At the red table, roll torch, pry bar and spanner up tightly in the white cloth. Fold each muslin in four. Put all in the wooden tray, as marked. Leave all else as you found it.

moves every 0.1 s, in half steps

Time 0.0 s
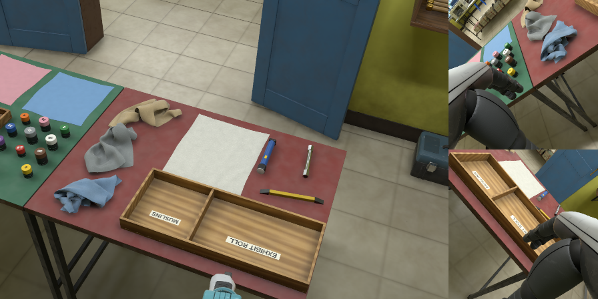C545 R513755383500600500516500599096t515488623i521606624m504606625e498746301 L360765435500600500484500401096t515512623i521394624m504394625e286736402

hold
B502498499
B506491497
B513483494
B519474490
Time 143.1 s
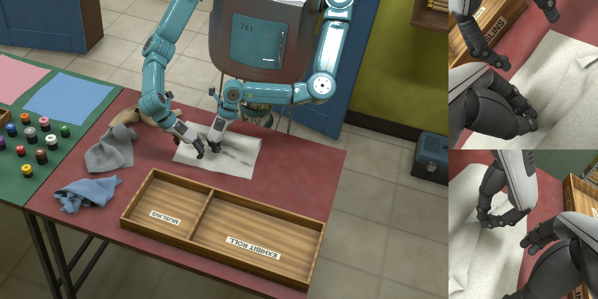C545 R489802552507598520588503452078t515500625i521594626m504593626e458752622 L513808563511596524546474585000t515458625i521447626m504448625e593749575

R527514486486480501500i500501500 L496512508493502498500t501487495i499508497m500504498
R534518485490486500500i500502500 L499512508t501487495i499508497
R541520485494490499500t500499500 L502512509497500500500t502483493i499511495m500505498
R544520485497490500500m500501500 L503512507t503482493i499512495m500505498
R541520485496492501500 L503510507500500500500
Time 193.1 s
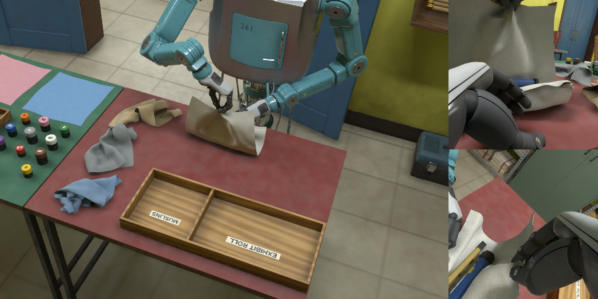C545 R513769569500600500594500465000t516543622i521557625m504552622e456755627 L526808602418555515534526590037t515479624i521427625m504428625e637770646

L496502488
L496502488
L497502490
L495500491500498500500
L494500489
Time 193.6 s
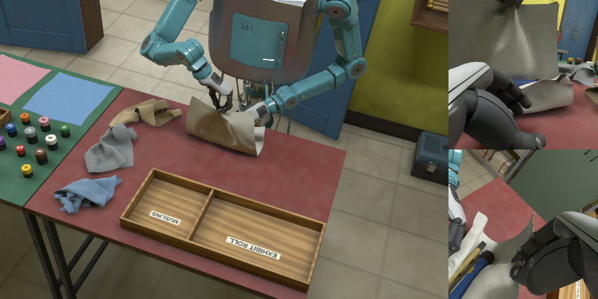C545 R513769569500600500594500465000t516543622i521557625m504552622e456755627 L525808599418555515534526591037t515479624i521427625m504428625e636771644

L496500488
L496500488
L497500490
L495500491
L495500491498500501500
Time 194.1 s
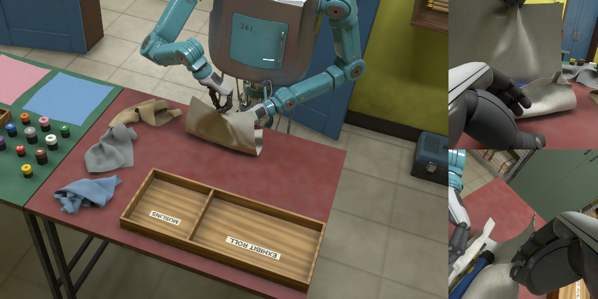C545 R513769569500600500594500465000t516543622i521557625m504552622e456755627 L524808596418555514533526591037t515479624i521427625m504428625e634772641

L496500488
L496498488498500501500
L497498490
L495498491498500501500
L497498490497500500500
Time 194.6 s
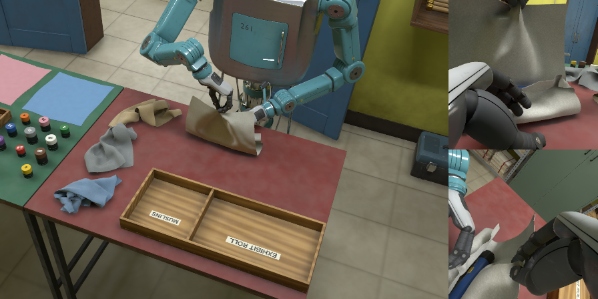C545 R513769569500600500594500465000t516543622i521557625m504552622e456755627 L523808593417555514533528590037t515479624i521427625m504428625e633772639

L497498490496500501500
L497496490
L495496491497500503500
L495494491496500501500
L497496490496500501500
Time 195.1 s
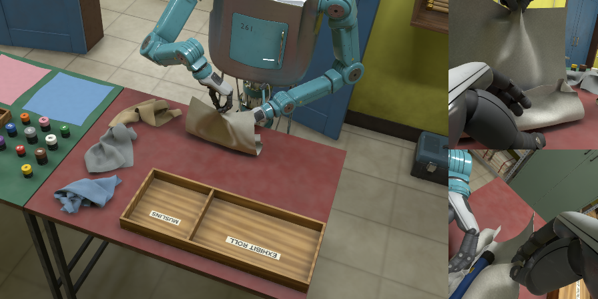C545 R513769569500600500594500465000t516543622i521557625m504552622e456755627 L522807590417554512533531589037t515479624i521427625m504428625e632773637

L497494490496500501500
L497496490497500503500
L495494491497500503500
L495494491496500501500
L497494490
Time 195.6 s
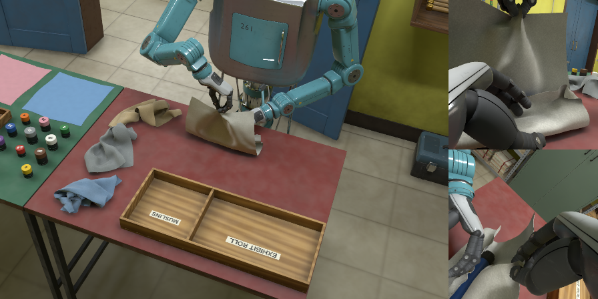C545 R513769569500600500594500465000t516543622i521557625m504552622e456755627 L521805588416554510532534588037t515479624i521427625m504428625e631773636

L497494490497500500500
L498494491498500501500
L497494493497500503500
L498496491
L497496493
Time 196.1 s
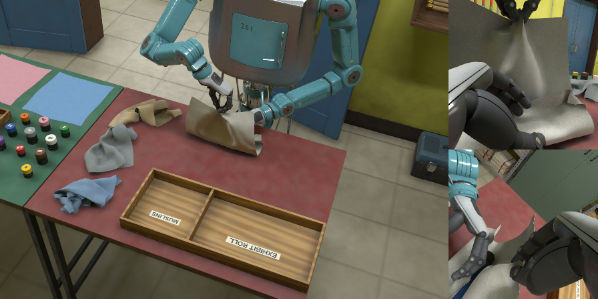C545 R513769569500600500594500465000t516543622i521557625m504552622e456755627 L520804585416553509532537587037t515479624i521427625m504428625e631774634

hold
hold
hold
hold
hold
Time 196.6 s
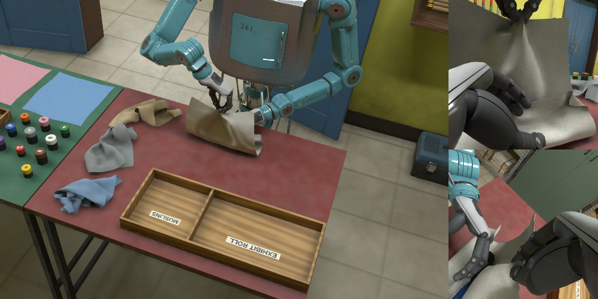C545 R513769569500600500594500465000t516543622i521557625m504552622e456755627 L520804585416553509532537587037t515479624i521427625m504428625e631774633

hold
hold
hold
L500500500497500500500
L500502497494500502500
